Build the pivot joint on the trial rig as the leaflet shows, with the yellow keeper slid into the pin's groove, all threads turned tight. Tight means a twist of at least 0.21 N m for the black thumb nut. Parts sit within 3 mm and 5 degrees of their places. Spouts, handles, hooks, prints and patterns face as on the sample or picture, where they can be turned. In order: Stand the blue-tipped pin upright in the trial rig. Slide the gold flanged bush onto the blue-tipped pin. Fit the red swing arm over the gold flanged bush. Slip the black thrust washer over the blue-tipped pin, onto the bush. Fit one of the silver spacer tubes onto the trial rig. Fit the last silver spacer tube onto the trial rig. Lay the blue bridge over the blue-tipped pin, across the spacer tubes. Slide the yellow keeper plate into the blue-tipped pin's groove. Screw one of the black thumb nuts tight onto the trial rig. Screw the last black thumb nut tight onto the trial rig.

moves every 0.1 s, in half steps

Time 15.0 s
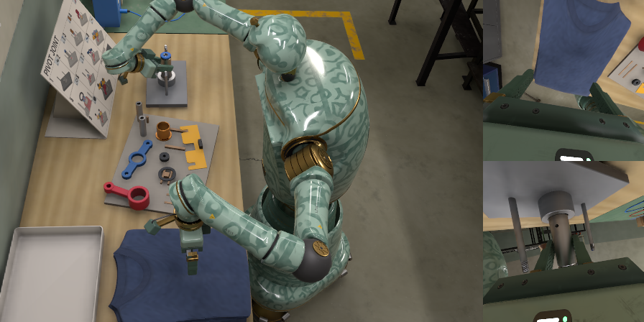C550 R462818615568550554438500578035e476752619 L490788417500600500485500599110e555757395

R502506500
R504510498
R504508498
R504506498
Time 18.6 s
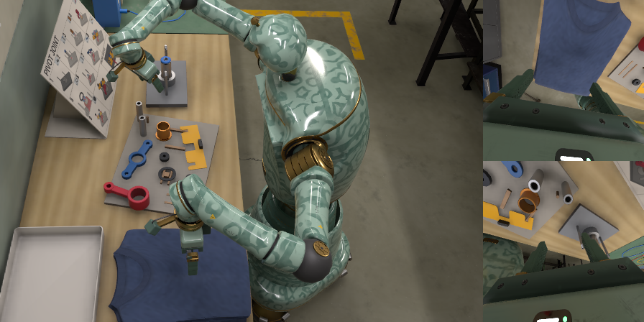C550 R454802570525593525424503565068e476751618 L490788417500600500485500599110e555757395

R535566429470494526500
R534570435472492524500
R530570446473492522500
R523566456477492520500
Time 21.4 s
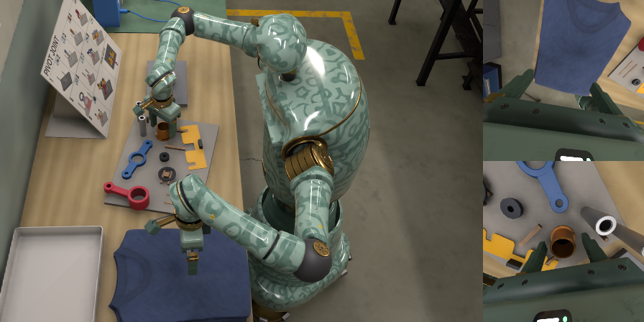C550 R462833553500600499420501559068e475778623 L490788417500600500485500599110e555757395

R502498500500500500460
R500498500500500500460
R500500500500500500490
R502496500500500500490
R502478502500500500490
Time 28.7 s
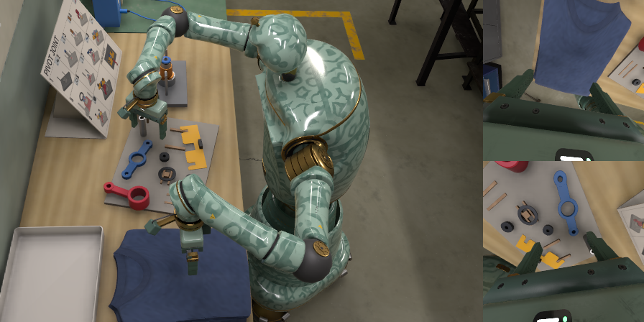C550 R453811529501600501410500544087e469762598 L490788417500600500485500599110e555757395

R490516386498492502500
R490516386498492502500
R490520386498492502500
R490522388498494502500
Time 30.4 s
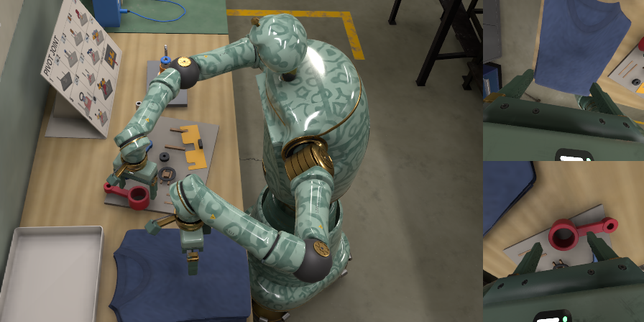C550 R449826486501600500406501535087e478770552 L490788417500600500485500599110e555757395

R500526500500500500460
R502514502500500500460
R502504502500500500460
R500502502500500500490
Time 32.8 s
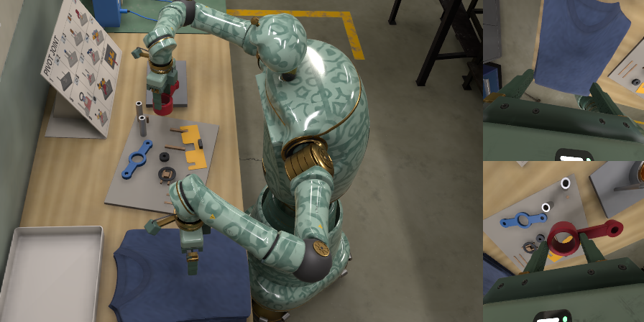C550 R462801557500600499535501594061e474767623 L490788417500600500485500599110e555757395

R493478599502556500500
R493478599502556500500
R493478599502558498500
R493480599502558500500
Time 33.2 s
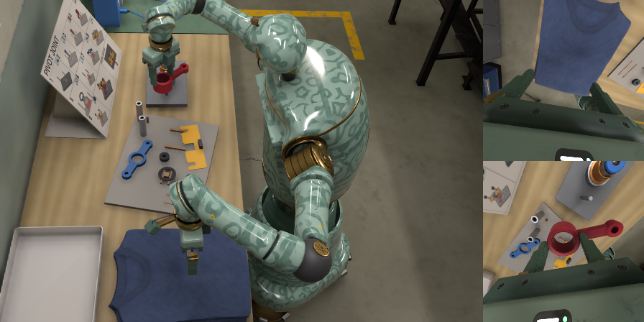C550 R460797577500600499569500572061e484767638 L490788417500600500485500599110e555757395

R493480599500556500500
R497482600500556500500
R497486600502556498500
R499490598502556498500
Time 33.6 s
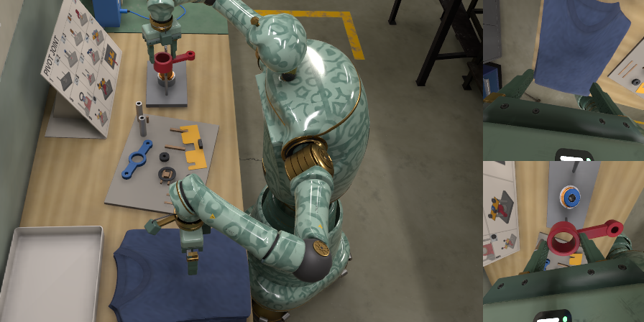C550 R459795598500600500592500539061e496767651 L490788417500600500485500599110e555757395

R501492594500554500500
R504498580500546500500
R504504560500534498500
R502516534502520498500
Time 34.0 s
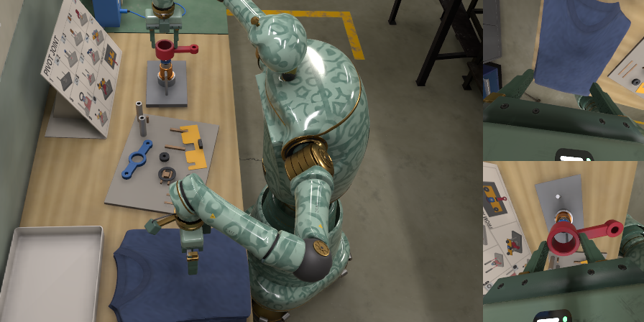C550 R460796613500600500599500511061e507768659 L490788417500600500485500599110e555757395

R501520514502510500500
R502514502
hold
hold
hold
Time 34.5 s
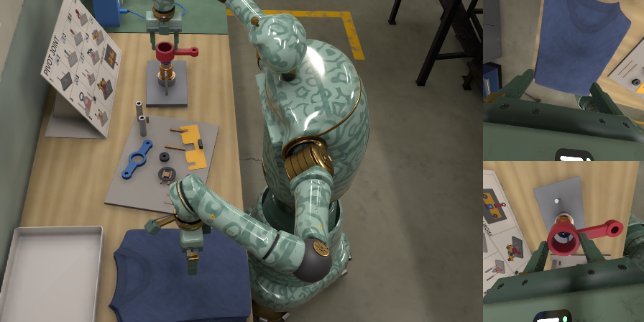C550 R460799613499600500600501508061e508769660 L490788417500600500485500599110e555757395

R502496500500500498500
hold
hold
R504504502
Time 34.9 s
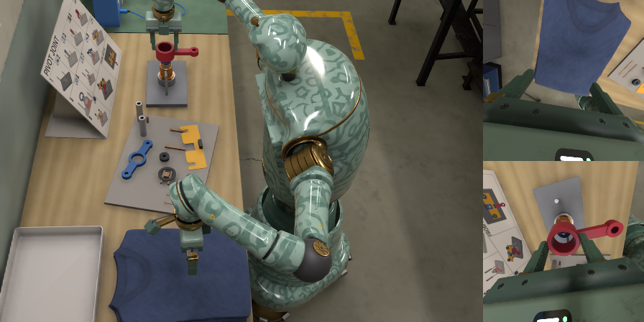C550 R460799613500600500600500508061e508769660 L490788417500600500485500599110e555757395

R504514504
R504518504500502498500
R504518502
R502518500
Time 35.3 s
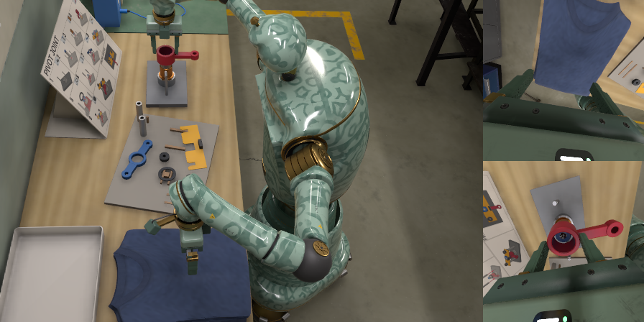C550 R460804614500600500600500507061e509771660 L490788417500600500485500599110e555757395

R502522498
R502530500
R502540500
R502546500
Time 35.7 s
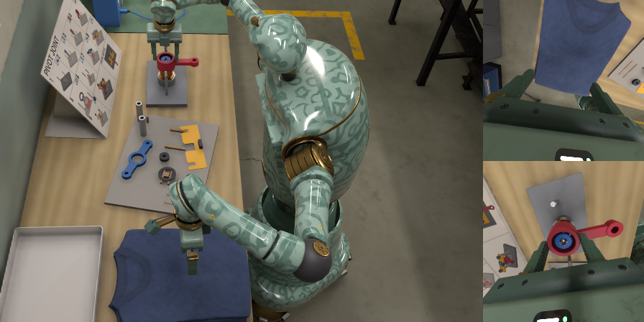C550 R460812614500600500600500507061e511773661 L490788417500600500485500599110e555757395

R502544500
R504532500
R504520500
R502508500
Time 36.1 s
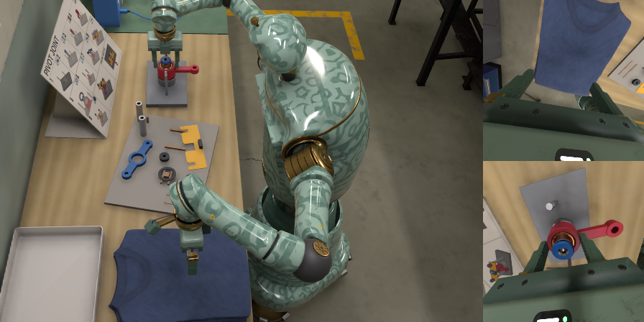C550 R460818614500600500600500507061e512776662 L490788417500600500485500599110e555757395

hold
hold
R500496500
hold
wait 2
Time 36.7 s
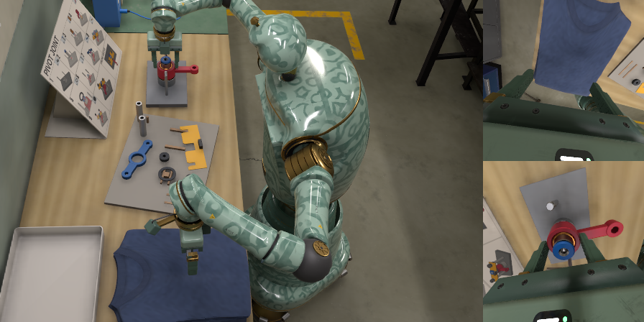C550 R460819614500600500600500507061e512776662 L490788417500600500485500599110e555757395

R502500500500500500513
hold
hold
hold
R502498500
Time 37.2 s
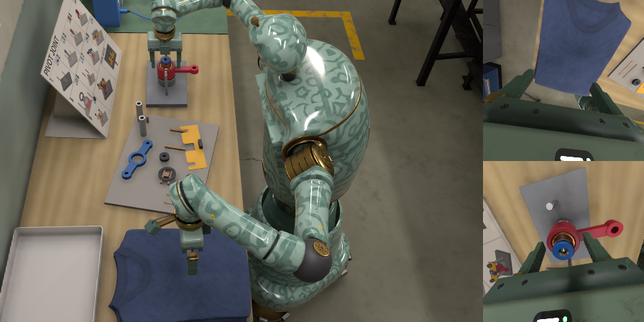C550 R460819614500600500600500507074e512776662 L490788417500600500485500599110e555757395

R502484500
R502466500
R502454500500498500500
R502450498500496500504
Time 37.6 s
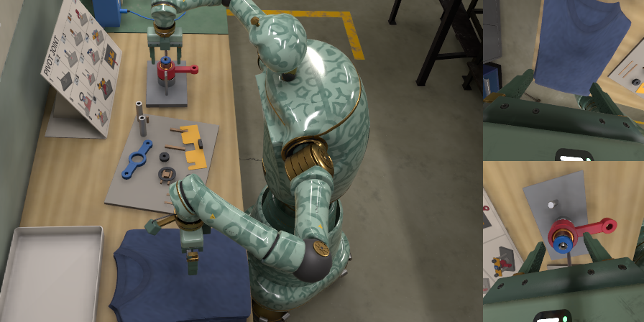C550 R460813614501600500600499508074e511774661 L490788417500600500485500599110e555757395

R501460486500488500500
R504474470500476500500
R506486445500458500500
R507492423500444500500
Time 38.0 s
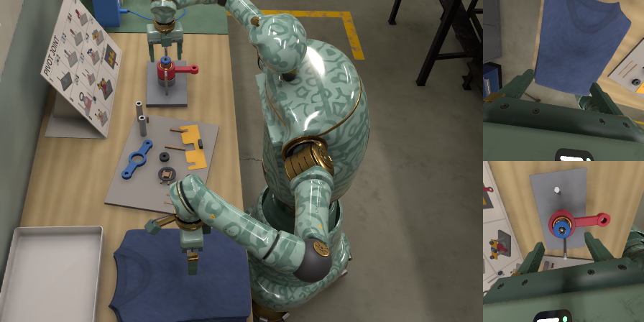C550 R461807608500600500597500525078e506773659 L490788417500600500485500599110e555757395

R507500407500434500500
R507504401500430500500
R509508401500428500500
R509508401500428500500
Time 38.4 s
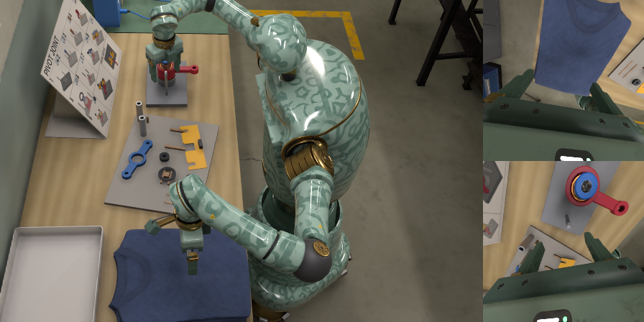C550 R462808588500600501573499568078e493772649 L490788417500600500485500599110e555757395

R509510401498428500500
R507512399498428500500
R509514401498428500500
R509514401500430500500
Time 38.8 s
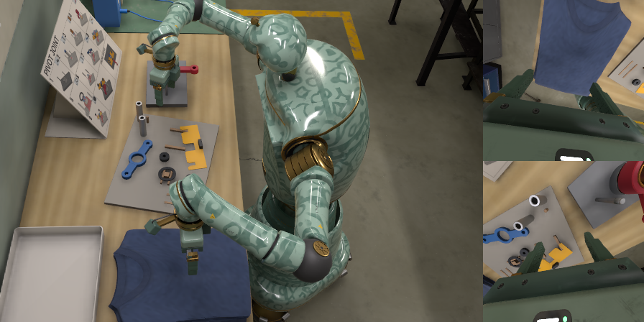C550 R464810567500600501529499596078e480772634 L490788417500600500485500599110e555757395

R509516401498430500500
R507518401498428500500
R507518403498428500500
R507518403500428500500
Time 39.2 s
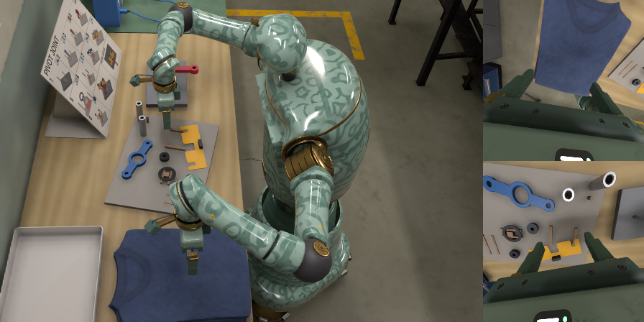C550 R465814547500600501477500597078e472771616 L490788417500600500485500599110e555757395

R509522403500428500500
R509524403498430500500
R507524403498430500500
R505526405498430502500
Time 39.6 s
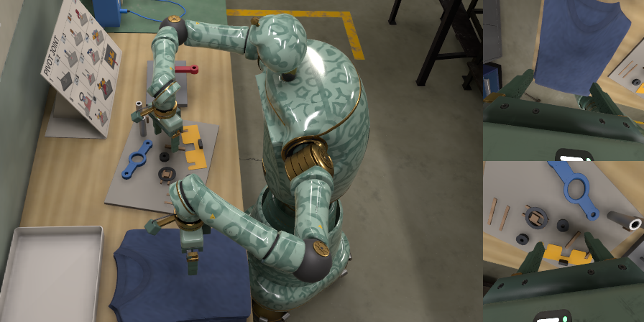C550 R467819526501600501432500573078e468770597 L490788417500600500485500599110e555757395

R506528415498436502500
R505530429498444500500
R503530454498460500500
R500530478498478500500
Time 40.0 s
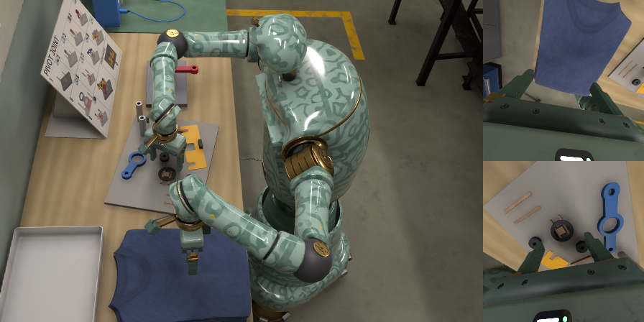C550 R468825511500600501408500540078e468771583 L490788417500600500485500599110e555757395

R500518494498490500500
hold
R500500500
hold
hold
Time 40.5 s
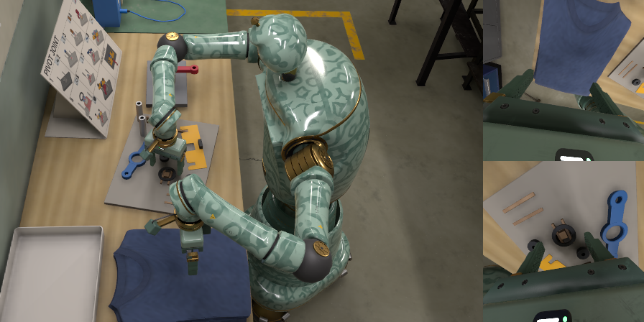C550 R468828510500600500407500536078e468772582 L490788417500600500485500599110e555757395

R500512502
R500524504498502500500
R500530504
R500526504e500526502
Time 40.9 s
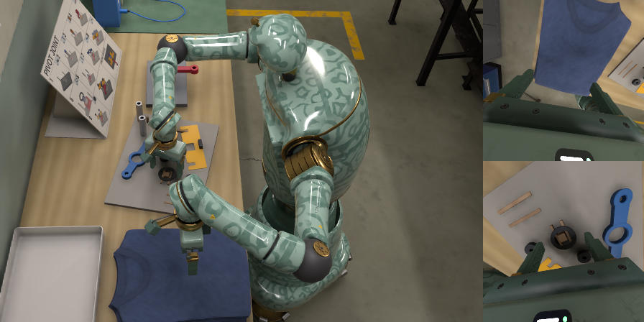C550 R468832511500600499407501537078e468775583 L490788417500600500485500599110e555757395

R502522502
R502516500
R502510500
R500502500
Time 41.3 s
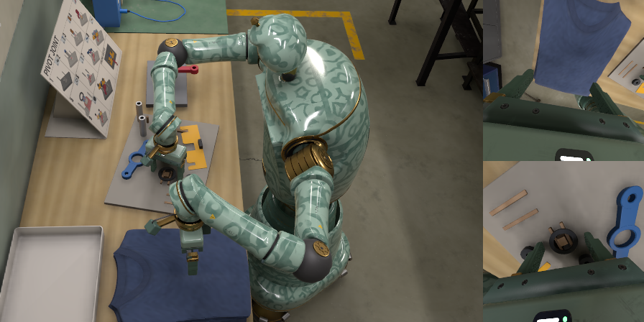C550 R468836511500600499407501537078e468778583 L490788417500600500485500599110e555757395

hold
R500498500500500500460
R500498500500500500460
R502498500500500500460
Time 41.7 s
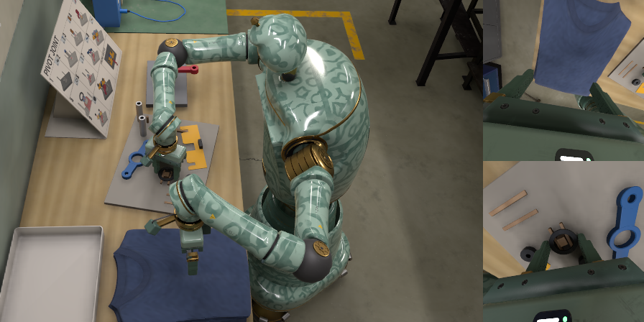C550 R468836511500600499407501537052e468778583 L490788417500600500485500599110e555757395

R502498502500500500490
R502496502500500500490
R500480502500500500490
R500462506
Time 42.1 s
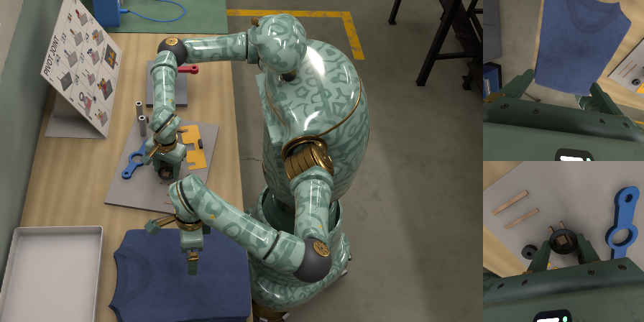C550 R468833511500600499407501537052e468777583 L490788417500600500485500599110e555757395

R500450522
R497448544
R495446571
R494446591
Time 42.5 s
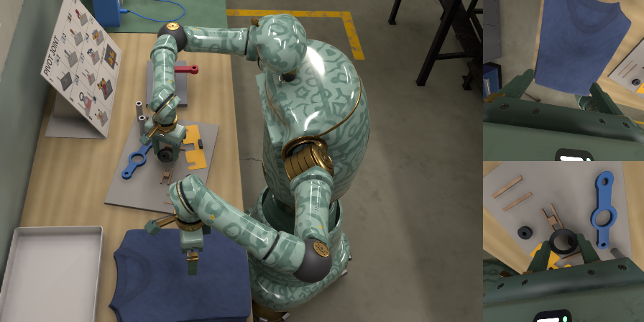C550 R467822522500600499407500537052e468770592 L490788417500600500485500599110e555757395

R493452603
R492456609
R492460611
R492464613
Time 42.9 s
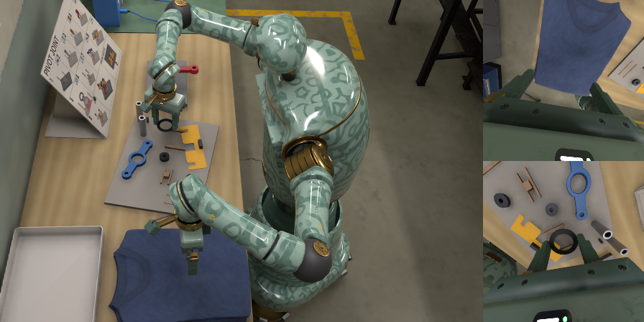C550 R465814544500600498407501537052e471764613 L490788417500600500485500599110e555757395

R492468613
R492470613
R492472615
R492472617
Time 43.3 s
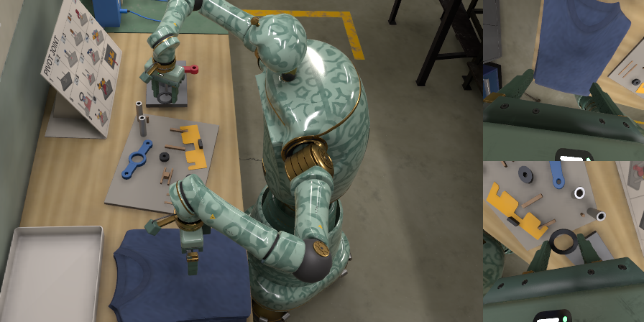C550 R464808568500600498407501537052e482761634 L490788417500600501485500599110e555757395

R492474617
R492478615504500500500
R490480617
R490484617
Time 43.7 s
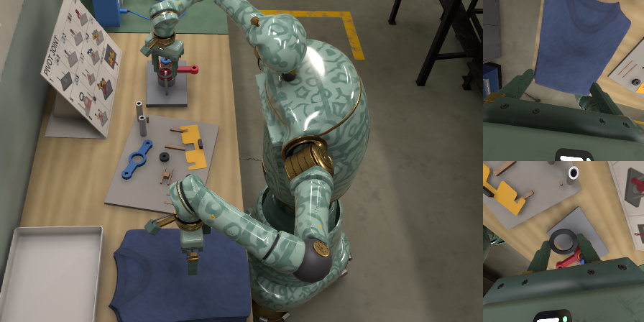C550 R462803591500600499407500536052e496760650 L490788417500600500485500599110e555757395

R492488615
R494492609
R494502589
R497510564
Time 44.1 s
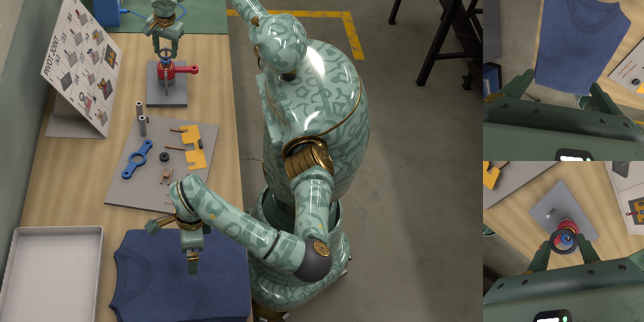C550 R461803611500600499407500536052e510763660 L490788417500600500485500599110e555757395

R497520536
R499524514
R500518504
hold
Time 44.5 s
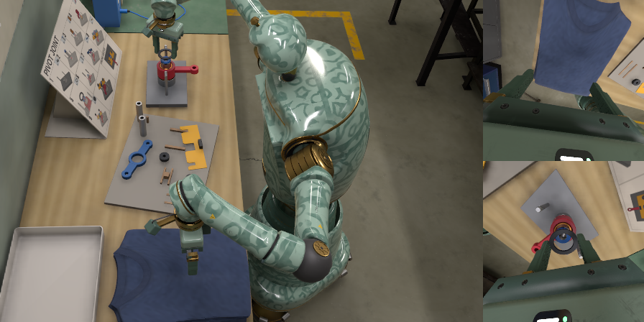C550 R460807614500600500407500536052e512765661 L490788417500600500485500599110e555757395

hold
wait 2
R500500498
R500504496
R500508496
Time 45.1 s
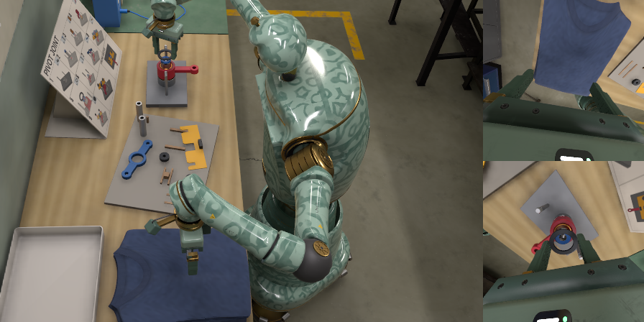C550 R460807614500600500407500536052e512765661 L490788417500600500485500599110e555757395

R500510496
R500512496
R500512496
R500510498
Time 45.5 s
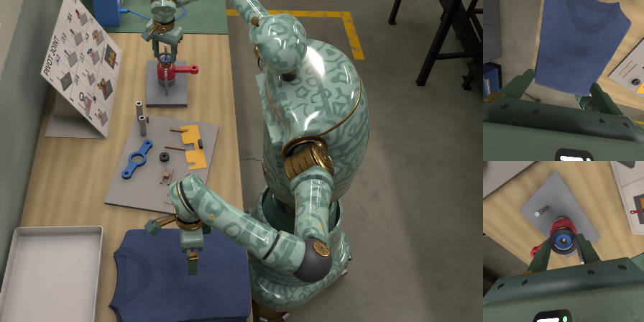C550 R460810613500600500407500536052e512766661 L490788417500600500485500599110e555757395

R500510500
R502510502
R502510500
R502510500
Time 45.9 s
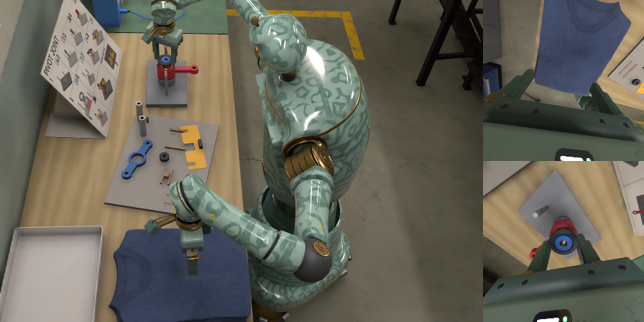C550 R460812613500600500407500537052e512767661 L490788417500600500485500599110e555757395

R500510500
R500510500
R500510500
R500496500
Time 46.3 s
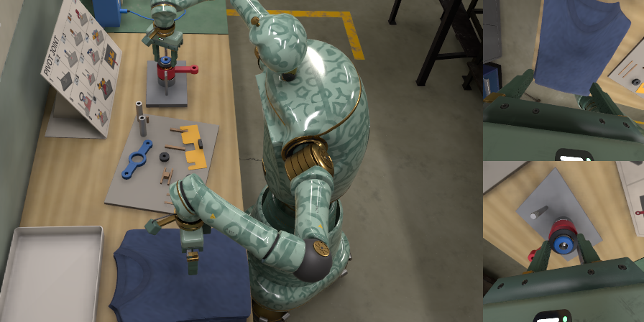C550 R460814613500600500407500536052e512767661 L490788417500600500485500599110e555757395

hold
hold
hold
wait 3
R502502500
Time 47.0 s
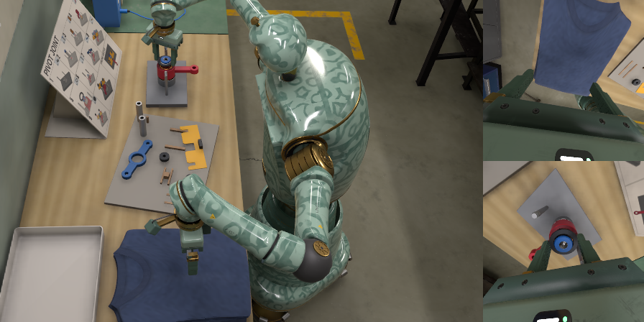C550 R460813613500600500407500536052e512767661 L490788417500600500485500599110e555757395

R502504500
R502508500
R502510500
R502510500
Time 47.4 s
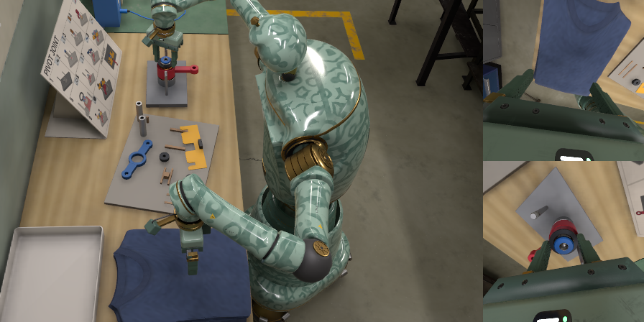C550 R460815613500600500407500536052e512767662 L490788417500600500485500599110e555757395

R500508500
R500508500
R500508500
R502508500
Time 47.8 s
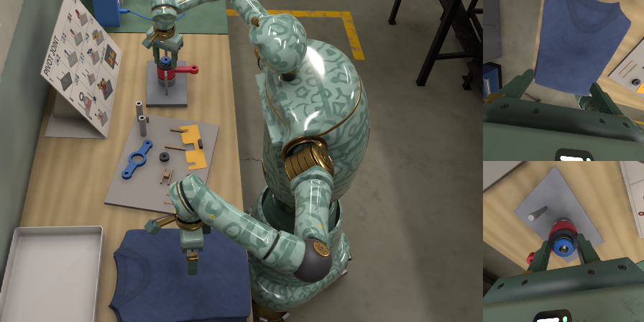C550 R460817613500600500407500537052e512768662 L490788417500600500485500599110e555757395

R502508500
R500504500
R500498500
hold
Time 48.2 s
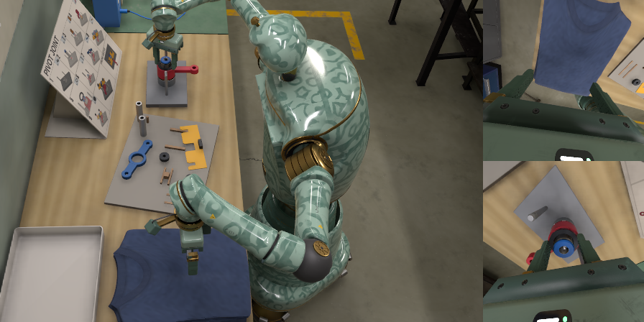C550 R460817613500600500407500537052e512768662 L490788417500600500485500599110e555757395

hold
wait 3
R500500500500500500513
hold
hold
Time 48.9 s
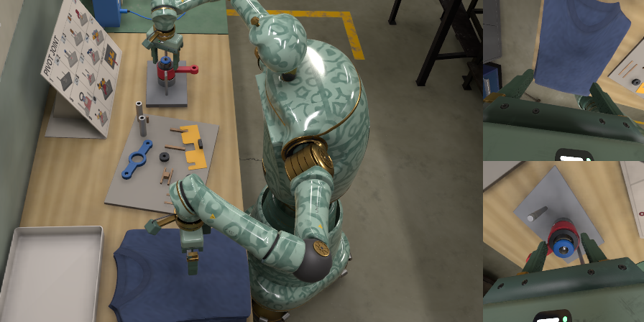C550 R460817613500600500407500536065e512768662 L490788417500600500485500599110e555757395

hold
R502496500
R502480500
R502460500
R500452498
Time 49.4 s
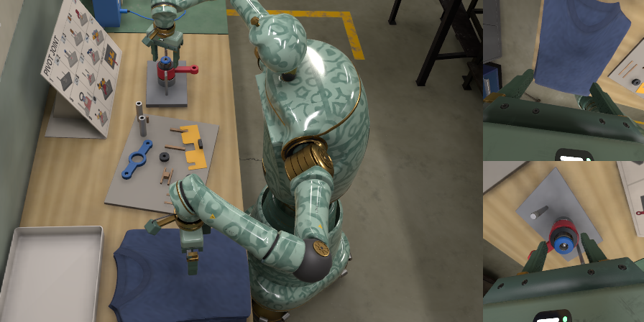C550 R460813613500600500407500536065e512767662 L490788417500600500485500599110e555757395

R497452492500502500481
R490458473
R482466449
R471474424
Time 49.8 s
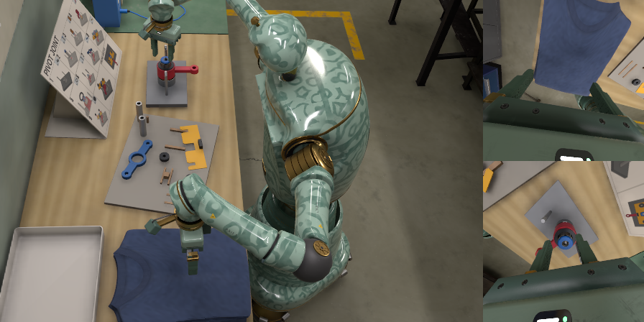C550 R458805608500600500407500537046e507763658 L490788417500600500485500599110e555757395

R463480406
R461490397
R460498395
R460510395
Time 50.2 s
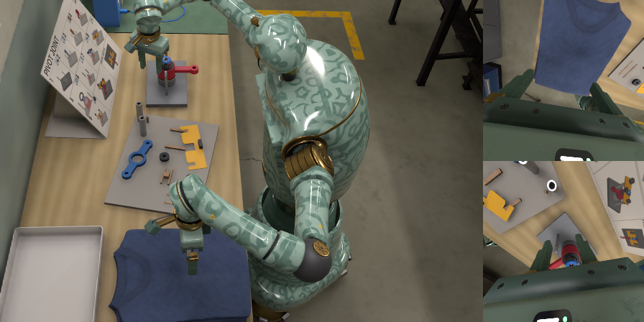C550 R450802587500600500407500537046e490759645 L490788417500600500485500599110e555757395

R461522399
R468534418
R478542441
R488544467
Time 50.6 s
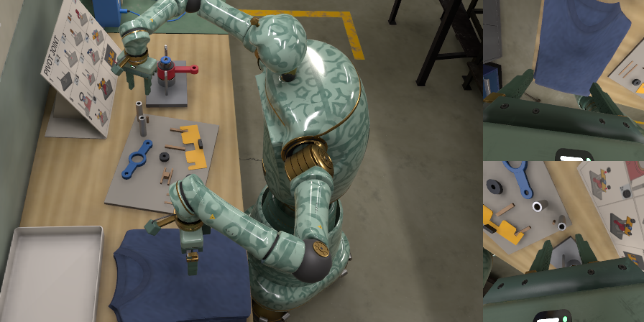C550 R443809570501600500407500537046e479762631 L490788417500600500485500599110e555757395

R493540486
R498526496
hold
hold
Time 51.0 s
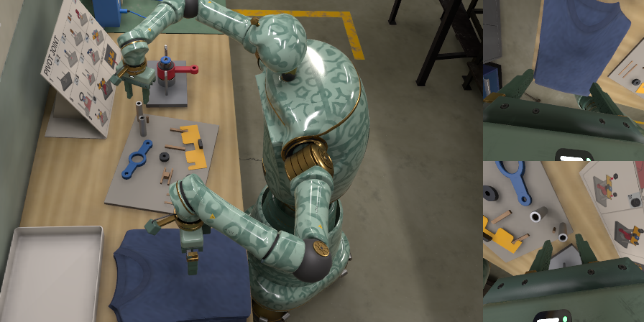C550 R442814568500600500407500537046e478765629 L490788417500600500485500599110e555757395

hold
R502498500500498500500
hold
hold
hold
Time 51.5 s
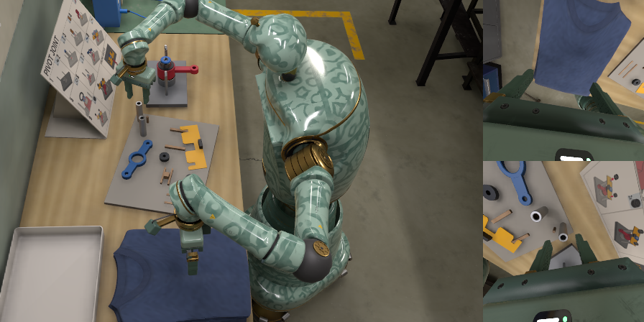C550 R442814568500600500407500537046e478765629 L490788417500600500485500599110e555757395

R502514500
R502530500
R502538500
R502536500498500498500
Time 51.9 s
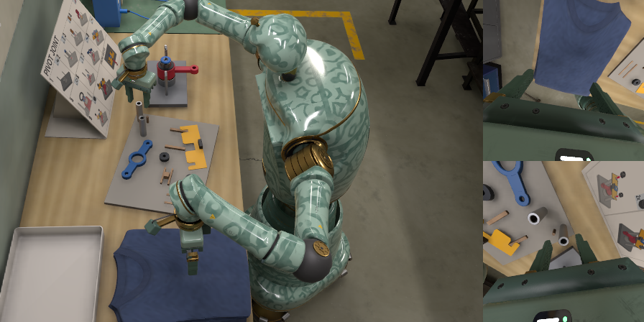C550 R442819568500600500407500537046e478767629 L490788417500600500485500599110e555757395

R502528500
R500520500
R500510500
hold
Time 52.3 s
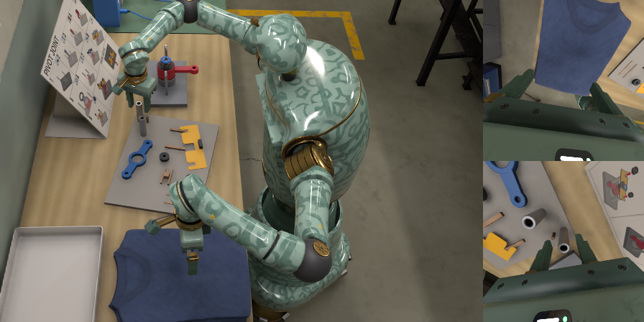C550 R442824568501600499407501537046e478770630 L490788417500600500485500599110e555757395

hold
R502500500500500500460
R500500500500500500460
R500500500500500500472
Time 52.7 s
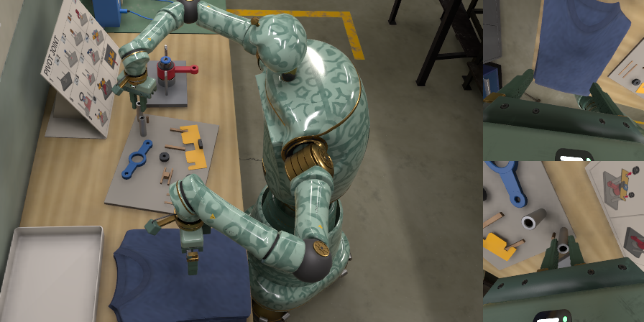C550 R442824568501600499407501537019e478770630 L490788417500600500485500599110e555757395

hold
R502494500
R502474500
R502446502
